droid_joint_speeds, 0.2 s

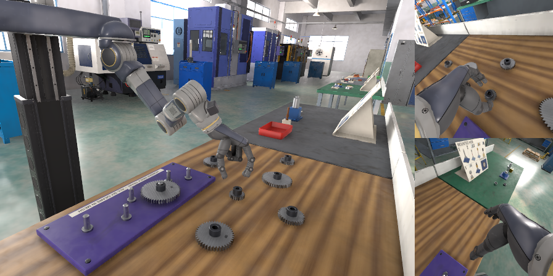R joints 52 95 -60 98 61 -115 109, 517 -301 301, 27 20 -94, 34 -93 -10, 96, tips 15 -12 123, 21 106 124, 4 106 125, -13 107 122, -28 104 102. L joints 21 47 -44 80 -2 -92 84, 634 224 73, 26 -16 -95, -51 -86 0, 47, tips 15 -16 124, 23 -78 125, 6 -78 125, -10 -41 66, -21 -40 59. Torso joints 574. Base. Camera 973 -281 379, -62 71 -33, 74 67 5

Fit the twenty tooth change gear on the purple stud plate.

[0.00, 0.00, 0.00, 0.00, 0.00, 0.00, 0.00, 0.00, 0.000, 0.000, 0.000, 0.000, 0.000, 0.000, 0.000, 0.000, 0.000, 0.000, 0.000, 0.000, 0.000, 0.000, 0.000, 0.02, -0.06, 0.01, -0.12, -0.03, 0.18, 0.03, 0.51, 0.000, 0.000, 0.000, 0.000, 0.000, 0.000, 0.000, 0.000, 0.000, 0.000, 0.000, 0.000, 0.002, 0.005, 0.008, 0.000, 0.000, 0.000, 0.00]
